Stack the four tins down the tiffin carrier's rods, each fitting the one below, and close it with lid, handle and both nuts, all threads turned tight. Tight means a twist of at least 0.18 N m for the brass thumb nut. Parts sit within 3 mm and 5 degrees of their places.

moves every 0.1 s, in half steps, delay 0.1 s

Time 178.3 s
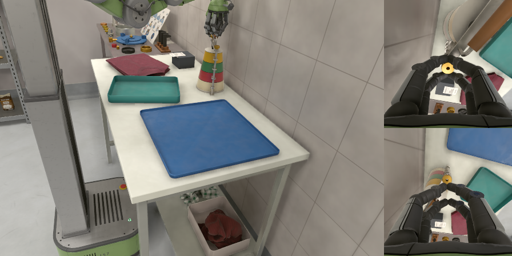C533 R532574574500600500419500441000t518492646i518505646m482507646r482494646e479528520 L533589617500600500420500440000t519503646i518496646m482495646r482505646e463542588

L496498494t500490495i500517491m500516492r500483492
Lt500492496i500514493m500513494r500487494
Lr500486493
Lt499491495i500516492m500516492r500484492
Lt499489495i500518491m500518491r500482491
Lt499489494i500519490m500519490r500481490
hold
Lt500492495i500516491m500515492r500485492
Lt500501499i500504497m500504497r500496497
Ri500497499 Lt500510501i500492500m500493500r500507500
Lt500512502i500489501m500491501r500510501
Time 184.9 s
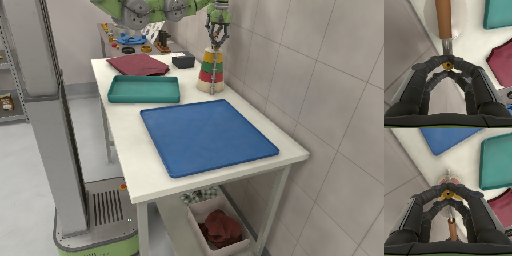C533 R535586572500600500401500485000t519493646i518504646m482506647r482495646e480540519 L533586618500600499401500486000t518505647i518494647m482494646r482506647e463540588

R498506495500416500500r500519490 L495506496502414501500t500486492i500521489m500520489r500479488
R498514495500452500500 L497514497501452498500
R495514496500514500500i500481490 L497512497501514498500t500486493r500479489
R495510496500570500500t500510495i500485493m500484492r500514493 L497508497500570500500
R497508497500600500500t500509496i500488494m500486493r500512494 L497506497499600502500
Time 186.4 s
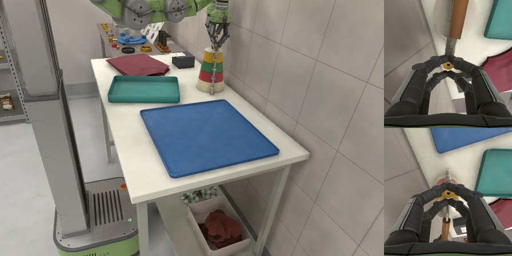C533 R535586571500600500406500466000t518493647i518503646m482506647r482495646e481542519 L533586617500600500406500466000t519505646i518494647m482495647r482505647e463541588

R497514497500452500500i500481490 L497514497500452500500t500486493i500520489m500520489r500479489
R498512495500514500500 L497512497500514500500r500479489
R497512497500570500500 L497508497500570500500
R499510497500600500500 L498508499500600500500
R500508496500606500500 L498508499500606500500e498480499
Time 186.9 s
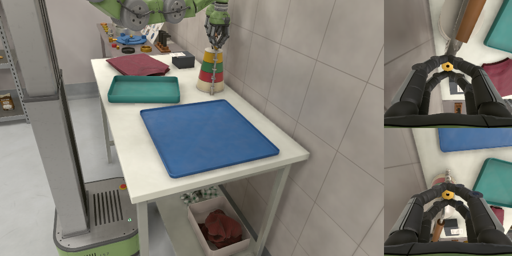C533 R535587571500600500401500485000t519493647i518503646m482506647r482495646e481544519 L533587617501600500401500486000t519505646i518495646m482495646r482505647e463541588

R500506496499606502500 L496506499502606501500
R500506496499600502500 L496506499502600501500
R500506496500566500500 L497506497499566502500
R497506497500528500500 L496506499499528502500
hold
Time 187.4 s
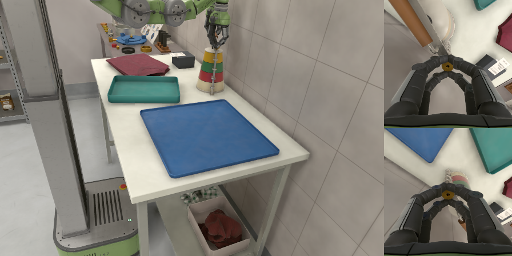C533 R535587572500600501413500548000t519493647i518503646m482506647r482495646e481546519 L533587617500600500413500549000t519505646i518495646m482495646r482505647e462538588

hold
R498496495500486500500m500479489r500519490 L497496497500486500500t500487493m500519490
R497490497498464499500t499503500i500501501m500498500r500501500 L497488497500464500500t500501500i500501500m500500501r500499500
R497490497498432499500t499505498i500495498m500493497r500506497 L497488497500432500500t500496498i500507497m500507497r500492496
R495492496500404500500t500509495i500488494m500486493r500513494 L495490496500404500500t500490495i500514493m500515493r500485492
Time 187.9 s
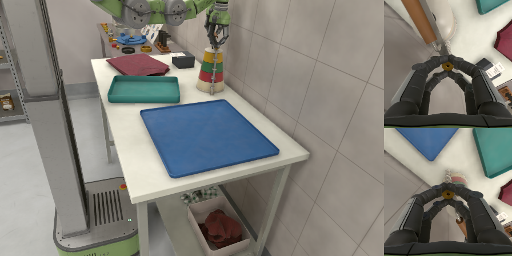C533 R535587572500600499403500525000t518493647i518505647m482506647r482494647e481544519 L533586617500600500403500525000t519507647i518494647m482494647r482506647e462539588

R495494496502388501500t500513493i500482491m500481490r500518491 L493496495500390500500i500515492m500516491r500483491
R496500494500390500500t500514493i500481490m500480489r500519490 L495498496500390500500t500488494i500517491m500518490r500482490
R498508495500414500500t500515493i500480489m500478488r500521489 L497508497500414500500t500487493i500519490m500519489r500480489
R497514497500452500500 L497514497500452500500t499486493m500520489r500479489
R497512497500516500500t500514493 L497512497500516500500i500519490
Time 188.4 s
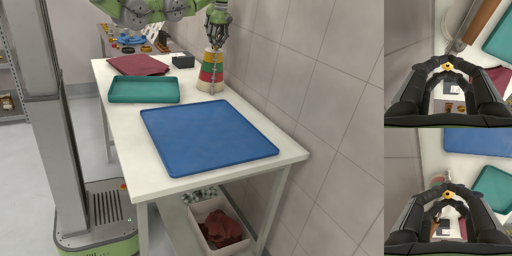C533 R535587571500600500414500450000t519494646i518504646m482505647r482495646e480542519 L533587617500600500413500450000t519505646i518495646m482495646r482505647e463543588

R497508497500570500500 L497506497500570500500
R497508497500598500500 L497506497500598500500
R497508497500606500500 L496506499500606500500t500488494
R497508497500606500500 L497506497502608501500
R498506495499598502500i500482491m500481490e504512501 L497504497501598503500t500489494m500519490r500480489e499472497
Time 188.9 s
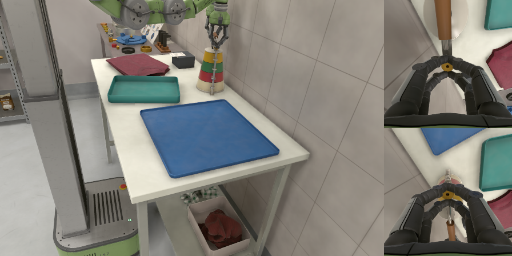C533 R534587572501600500401501513000t519495646i518502645m482504646r482497646e481545519 L533587617501600500401501514000t518503645i518496646m482495646r482505647e463542588

R498498495499550502500t500508495i500489494m500487493r500512493 L497496497499548502500t500493496i500512493m500513493r500486492
R500490496499492502500t500501501i500502502m500500501r500499501 L497488497499492502500t500500501i500500501m500501501r500499500
R498490495500438500500t500504498i500496498m500494497r500505498 L497488497500438500500t500497499i500506498m500507498r500492497
R498490495503404499500t499507497i500490495m500488494r500511495 L497490497501404498500t500492496i500513494m500513494r500486494
R495496496502388501500t499510495i500485493m500484492r500515493 L495496496500388500500t500488494i500518491m500518491r500482491
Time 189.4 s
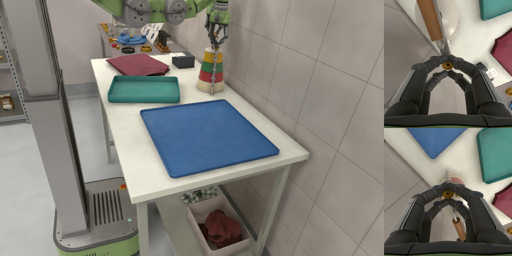C533 R535586572500600500401500516000t519495647i518504647m482505647r482495646e481544519 L533586617500600500401500516000t518506647i518494647m482494647r482506647e463538588

R495498496500390500500t500512494i500482491m500481490r500519491 L495498496500390500500t500487494i500519490m500519490r500480490
R497508497500416500500t500514493i500480489m500479488r500521489 L497506497500416500500t500486493i500521489m500521489r500479489
R497516497500452500500 L497516497500452500500
R498512495500514500500 L497512497500514500500
R497512497500570500500 L497508497500570500500
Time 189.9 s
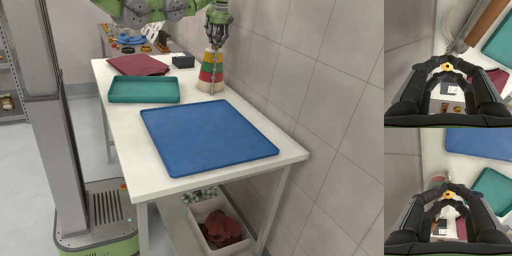C533 R534587571500600500414500448000t519495646i518505647m482505647r482495647e480542519 L533587617500600500414500449000t518505646i518494647m482495647r482504646e463543588

R499510497500600500500 L499506497500600500500
R497510497500606500500 L497506497500606500500
R497508497499606502500 L497506497500606500500
R498508495499598502500m500479488r500520489 L497504497499598502500t500487493i500520489m500518489
R498500495499550502500t500509495i500486492m500485492r500514492e504510501 L497496497501550503500t500492496i500514493m500512493r500487493e501474498
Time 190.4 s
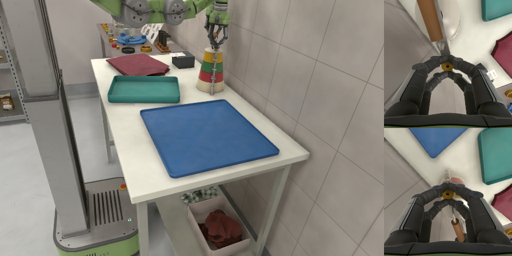C533 R535587572500600500407500538000t519494646i518505646m482506647r482496647e481545519 L533587617500600500408500538000t518505646i518494647m482496646r482504646e463540588

R498492495500492500500t500502500i500499500m500498499r500501500 L497490497500492500500t500501500i500501500m500500501r500500501
R497492497500438500500t500505498i500493497m500491496r500507497 L497488497500438500500t500496498i500508497m500507497r500493497
R495492496500404500500t500510495i500485493m500484492r500515493 L497490497500404500500t500491495i500514493m500514493r500486493
R496496494500388500500t500511494i500483491m500482491r500517491 L495494496500390500500t500491496i500513493m500514493r500487493
R496500494500390500500t500512494i500481490m500481490r500518490 L495500496500390500500t500490495i500515492m500515492r500485492
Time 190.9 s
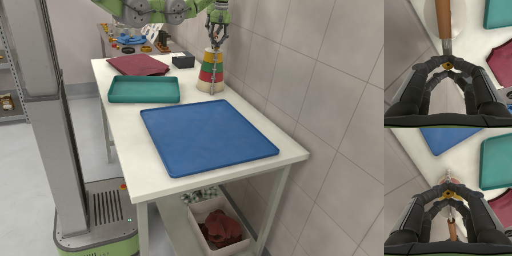C533 R535586572500600500400500495000t519495646i518506647m482506647r482495647e481544520 L533586617500600500400500496000t518506646i518495647m482495647r482505647e463540588

R498508495500416500500t500513493i500480489m500479489r500520489 L497508497500414500500t500489495i500516492m500517491r500483491
R497514497502452501500i500479489m500478488r500520489 L497514497500452500500t500487494i500518491m500519490r500480490
R497512497500514500500 L497512497500516500500t500486493i500520489m500521489r500478488
R497508497500570500500e502502501 L497508497502570501500e502502501
R499506497500600500500 L497506497502598501500
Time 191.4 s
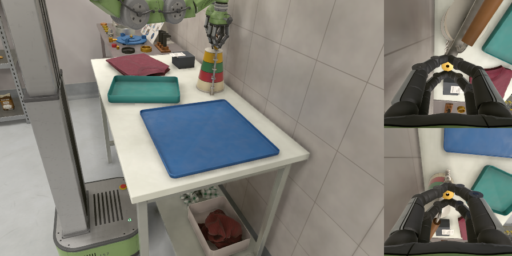C533 R534587571500600500405500467000t519496646i518503646m482506647r482496646e480543519 L533587617500600500405500468000t518505646i518495646m482495647r482505647e463544588

R499506497500606500500 L497506497500606500500
R499506497500606500500 L497506497499608502500
R497504497500598500500i500482490 L497506497499598502500m500520489r500479488
R498496495499550502500t499508496i500489494m500485492r500514493 L497498497499550502500t500492496i500514493m500514493r500485492
R498488495499492502500t499501501i500501501m500498500r500500501 L497490497500492500500t500499500i500501500m500501500r500498499
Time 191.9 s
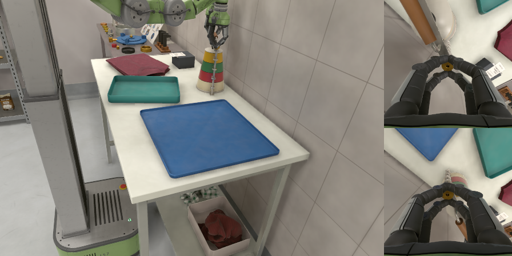C533 R534588572500600500410500543000t519496646i518502645m482506647r482496646e481546519 L533587617500600500410500543000t518505646i518495646m482495647r482505647e463541588

R498488495500438500500t499502499i500495498m500492497r500506498 L497490497500438500500t500497498i500506497m500507497r500492496
R498490495501404498500t500508496i500487494m500484492r500514493 L495492496500404500500t500491496i500513494m500514493r500485493
R495496496500388500500t500511494i500483491m500481490r500518490 L495494496500388500500t500490495i500516492m500517491r500482491
R495500496500390500500t500514493i500480489m500478488r500521488 L495498496500390500500t500489494i500517491m500518490r500481490
R497508497500414500500r500521489 L497506497500416500500t500488494i500519490m500520490r500479489
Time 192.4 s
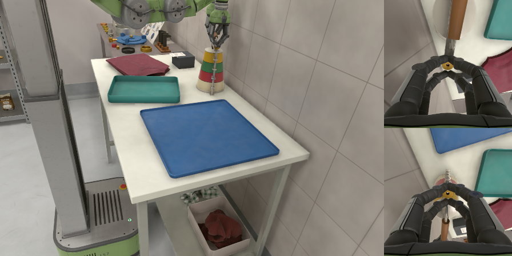C533 R534586571500600500403500475000t518495646i518504647m482506647r482495647e480542519 L533586617500600500403500475000t518506646i518495646m482495647r482506647e464543588

R497514497500452500500 L497514497500452500500t500487493i500520489m500520489
R497512497500514500500 L497512497502514501500
R497510497502570501500 L495508496502570501500t500487494
R497508497502600501500 L497508497500600500500
R497508497499606502500 L497508497499606502500
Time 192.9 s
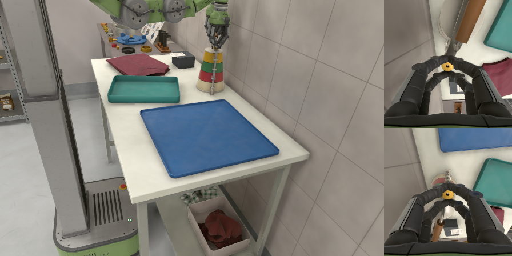C533 R535587571500600501401501485000t519494646i518505647m482504646r482497646e480544519 L533587617500600501401501486000t518505646i518495646m482495646r482505647e464545588

R497508497499606502500 L496506499499606502500
R497506497499598502500 L497506497499598502500t500488494i500519490
R498498495500550500500t500509495i500486492m500487493r500512493 L497498497500550500500t500492496i500513493m500514493r500485492
R498490495500492500500t500502500i500499500m500500501r500499501 L497490497500492500500t500499501i500501501m500501501r500499500
R498490495500438500500t500505498i500492497m500493497r500506498 L497490497500438500500t500497499i500506498m500506498r500492497
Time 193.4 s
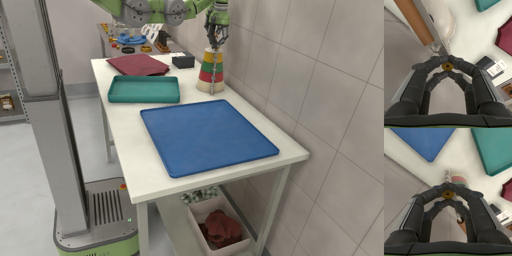C533 R535587572500600500407500537000t519494646i518505647m482505647r482496646e481545519 L533587617500600500408500538000t518506647i518494646m482495647r482506647e463542588

R498492495500406500500t500510495i500484492m500485492r500514493 L495492496500404500500t500491496i500513494m500514494r500485493
R495496496500388500500t500512494i500481490m500481490r500518491 L495496496500388500500t500490495i500516492m500516492r500484492
R495498496500390500500t500514493i500479489m500479489r500520489 L495496496500390500500t500488494i500518491m500519490r500481490
R497506497500414500500t500514493i500479489r500521489 L495506496500416500500t500487493i500520489m500520489r500479489
R497514497500452500500m500479488 L495514496500452500500t500486493i500521489m500521489r500478489
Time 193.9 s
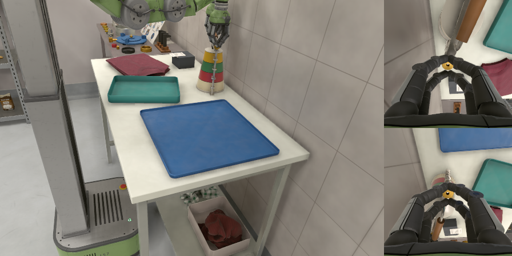C533 R535586571500600500409500459000t519495646i518505647m482505647r482495647e480542519 L533586617500600500409500459000t518505647i518495647m482495647r482506647e464545588

R497512497500514500500 L496512499500514500500
R497512497500570500500 L496508499500570500500r500479488
R499510497500600500500 L499508497500600500500i500519490
R497510497500606500500 L499506497500606500500
R497508497499606502500 L497506497499606502500r500479489
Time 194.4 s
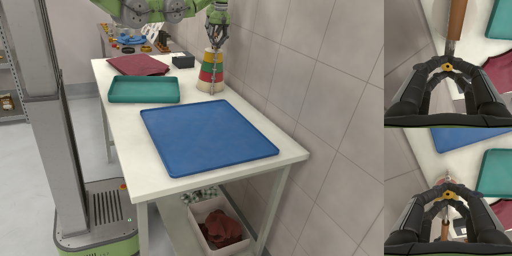C533 R534587572501600500400501504000t519495646i518505647m482506647r482495647e480544519 L533587617501600500400501504000t518504646i518496646m482495647r482505647e464545588

R498508495499600502500 L497506497499600502500
R498508495499566502500 L497506497500566500500
R497508497500528500500 L497506497500528500500t500489494i500518490m500520489
hold
hold
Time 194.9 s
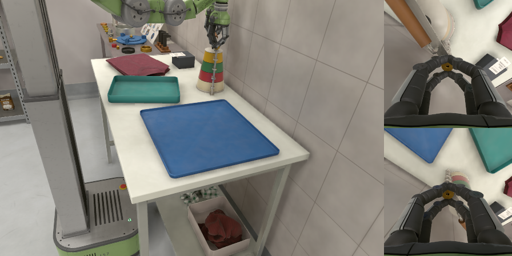C533 R535587572501600500413501549000t519495646i518505647m482506647r482495647e481545520 L533587617501600500413500549000t518504646i518496646m482495647r482505647e463543588

R498500495499486502500r500520489 L497496497499486502500t500488494
R498492495499466502500t500501500i500499500m500498500r500501500 L497488497499466502500t500502501i500499501m500501500r500498500
R499492497500432500500t500504498i500492496m500492496r500508496 L497490497500432500500t500496498i500507497m500508496r500491496
R497492497500402500500t500510495i500485492m500484492r500515492 L495492496500402500500t500491496i500513494m500515493r500485493
R496496494502388501500i500483492r500516492 L495494496500388500500t500491496i500513494m500514493r500486493
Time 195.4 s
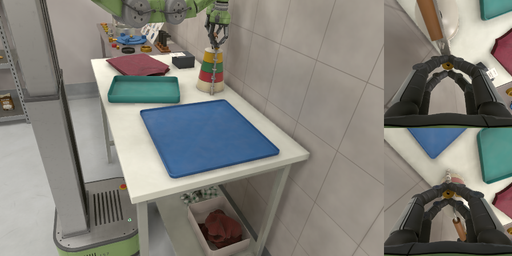C533 R535586572500600499400500505000t519494647i518506647m482506647r482495647e481543519 L533586617500600500400500506000t518506647i518495647m482494647r482506647e464544588

R496498494502390501500t500512494i500481490m500481490r500518490 L495496496500390500500t500490495i500515492m500516492r500484492
R498508495500414500500t500513493i500479489m500479488r500520489 L495508496500414500500t500489494i500517491m500517491r500482491
R497514497501452498500t500514493i500479489m500478488r500521489 L497516497500452500500t500487494i500519490m500520490r500480490
R497512497500514500500 L497512497502516501500t500486493i500521489m500521489r500478488
R497508497500570500500 L497506497502570501500
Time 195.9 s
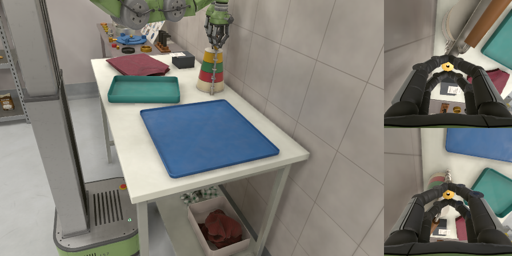C533 R535587571500600500412500453000t519495646i518505647m482505647r482495646e480542519 L533587617500600500411500454000t518504646i518497646m482495647r482505647e464547588

R497508497500600500500 L497506497500598500500i500519490
R497508497500606500500 L497506497500606500500
R497506497499606502500 L495506496500608500500i500518490m500518490r500481490
R497504497499598502500m500479489 L495504496499598502500t500488494r500481490
R497498497500550500500t499509495i500485492m500485492r500514492 L497496497499550502500t500493496i500512493m500512494r500488493
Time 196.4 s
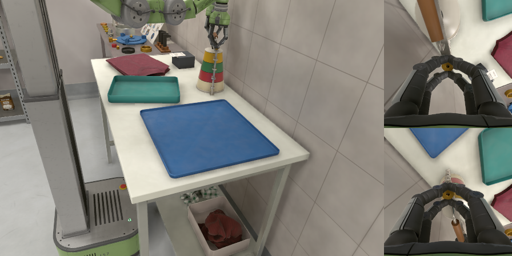C533 R535588572500600500405500530000t519495646i518505647m482505647r482495646e481545519 L533588617501600500405501531000t518504646i518496646m482497646r482503646e464546588

R497490497500492500500t499501500i500499500m500499500r500501500 L497488497499492502500t500501501i500501500m500499501r500499500
R497490497500438500500t500504498i500492497m500492497r500507497 L495488496500438500500t500496498i500508496m500506497r500492496
R497492497500404500500t500509496i500485493m500485493r500515493 L495492496500404500500t500489495i500516492m500514493r500484492
R495496496500388500500t500511495i500483491m500483491r500517492 L495498496500388500500t500485492i500522488m500520489r500478488
R498498495500390500500t500512494i500482490m500482490r500518490 L497498497500390500500i500521489m500520489
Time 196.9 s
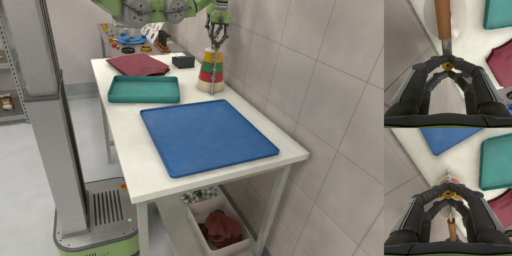C533 R535586572500600500401500484000t519494646i518505647m482506647r482495647e480542519 L533586617500600500401500485000t518506646i518495647m482495647r482505647e464546588

R498508495500416500500t500513493i500480489m500480489r500520489 L497506497500416500500
R498514495502452501500t500514493i500480489m500479489 L494514498502452501500
R497512497500514500500r500520489 L495510496500514500500
R497508497500570500500 L495508496500570500500
R497506497500600500500 L497506497500600500500
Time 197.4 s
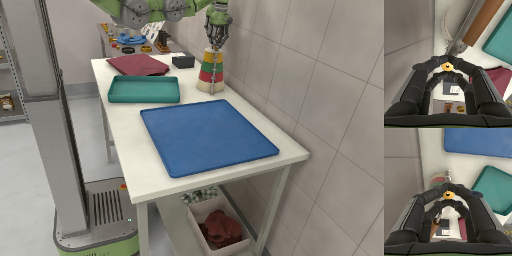C533 R535588571500600500409500459000t519496646i518503646m482504646r482497645e480542519 L533587617500600500409500460000t518505646i518495646m482495647r482505647e464547588

R497506497500606500500 L497506497500606500500
R497506497500606500500 L497506497500606500500
R497504497499598502500t500512494m500481490r500517491 L497504497499598502500r500479488
R497496497499550502500t500507496i500488494m500487493r500511494 L495496496501550503500t500491496i500514493m500514493r500485492
R497490497500492500500t499500500i500501501m500500501r500499501 L497490497500492500500t500499500i500501500m500501500r500499499
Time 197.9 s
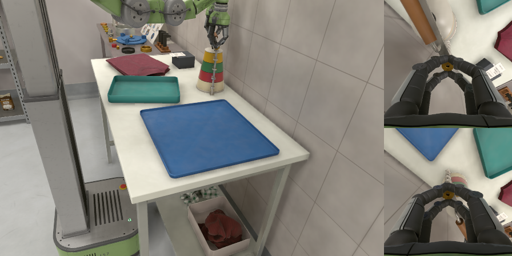C533 R535588572500600500409500542000t519496646i518503645m482504646r482497645e481545519 L533587617500600500410500543000t518505646i518495646m482495646r482506647e464545588

R497488497500438500500t499504498i500495498m500493497r500505498 L497490497500438500500t500496498i500507497m500507497r500491496
R497490497500404500500t499510496i500487494m500486493r500512494 L495490496500404500500t500492496i500513494m500513494r500485493
R495494496500388500500t500514493i500480489m500479488r500519490 L493494495500388500500
R496500494500390500500 L495498496500390500500t500490496i500515493m500515493r500483492
R498508495500416500500r500519490 L495508496500416500500t500489494i500517491m500517491r500482490
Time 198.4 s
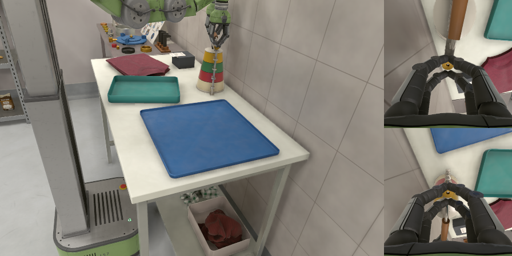C533 R535586572500600500403500475000t518494647i518505646m482505647r482496646e481542519 L533586617500600500403500475000t518506646i518495647m482495647r482506647e464546588

R500514496502452501500 L497514497500452500500t500488494i500519490m500519490r500480489
R497512497502514501500 L497512497500514500500t500487493i500521489m500521489r500478488
R497510497500570500500 L495508496500570500500i500520489
R497510497500600500500 L497508497500600500500
R497508497500606500500 L497508497499606502500
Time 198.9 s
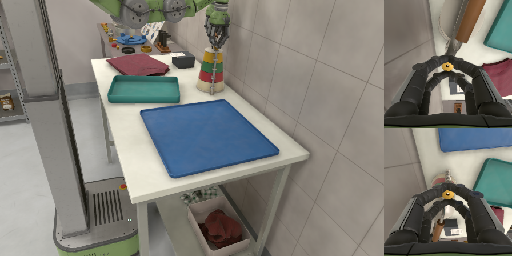C533 R535587571500600500401500485000t519494647i518504646m482505647r482495646e481543519 L533587617501600500401501486000t518506646i518495646m482495646r482506647e464547589

R497508497499606502500 L497508497501606503500
R499508497499596502500i500481490 L497506497502598501500r500479489
R497500497499550502500t500510495i500487493m500485492r500513493 L495498496500550500500t500491496i500514493m500514493r500485492
R497492497500494500500t500502500i500500501m500499500r500501501 L497490497499492502500t500498500i500501500m500501500r500498499
R497492497500440500500t500505497i500494497m500491496r500507497 L497490497499438502500t500496498i500507497m500507497r500492496
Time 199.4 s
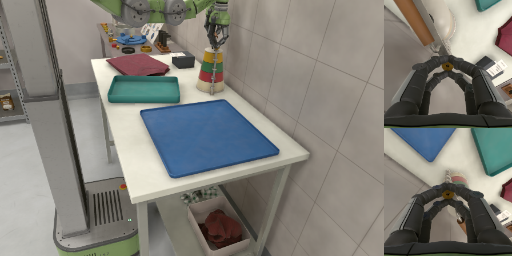C533 R535587572500600500409500541000t519494647i518504646m482506647r482495646e481545519 L533587617500600500409500541000t518506646i518495646m482495647r482506647e464546588

R497492497500404500500t500510495i500487493m500484492r500513493 L495492496500404500500t500491495i500514493m500514493r500484492
R495494496500388500500t500515492i500479488m500477487r500521488 L493496495500388500500t500489495i500517492m500517492r500482492
R495498496500390500500i500480489r500520489 L494498498500390500500t500488495i500518491m500518491r500481491
R497508497500414500500i500480490m500478488 L495506496500416500500t500487494i500520490m500520490r500479490
R498514495500450500500 L495514496501452498500t500487493i500520489m500521489r500478488
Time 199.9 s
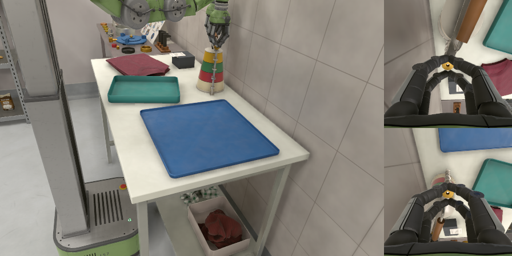C533 R535586572500600500409500459000t519494646i518505646m482506647r482495646e480541519 L533586617500600500409500459000t518506647i518495647m482495647r482506647e465547589

R498512495500514500500 L497510497501514498500
R498510495500570500500 L496508499500570500500i500520489
R499508497500600500500 L497508497499600502500
R499508497500606500500 L497508497499606502500
R499506497500608500500 L497506497500606500500
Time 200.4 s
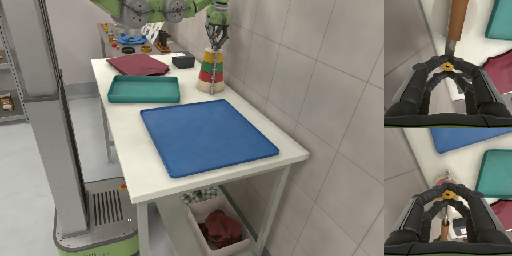C533 R535588572500600500400500503000t519494646i518505646m482506647r482496646e481544519 L533588617500600500400500504000t518505646i518495646m482495647r482505647e464547589

R497504497500598500500i500481490r500519490 L497504497500598500500
R497496497500550500500t499509495i500487493m500485492r500513493 L497496497501550503500t500491496i500514493m500514493r500485492
R497490497500492500500t499502501i500499501m500498500r500501501 L497490497499492502500t500499500i500501500m500501500r500499499
R498490495499438502500t500504498i500494497m500491496r500506497 L497490497500438500500t500496498i500507497m500507497r500492496
R498492495500404500500t500509496i500487494m500485493r500513494 L495492496500404500500t500491495i500515493m500515493r500484492
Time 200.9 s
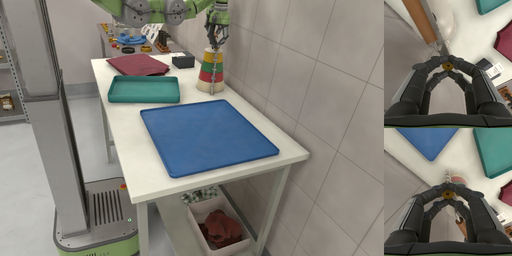C533 R535587572500600499403500524000t519494647i518506647m482507648r482494647e481544519 L533587618500600500403500525000t518506647i518494647m482494647r482507647e464546588

R497494497502388501500t500510495i500485493m500484492r500515493 L493494495500388500500t500487494i500520490m500520490r500479490
R495498496502390501500t500514493i500481490m500480489r500519490 L495496496500390500500t500486493i500521488m500521488r500478488
R498506495500414500500t500515492i500479489m500478488r500521489 L495506496500416500500i500520489m500521489
R498516495500452500500 L495514496500452500500
R497512497500514500500 L495512496501514498500
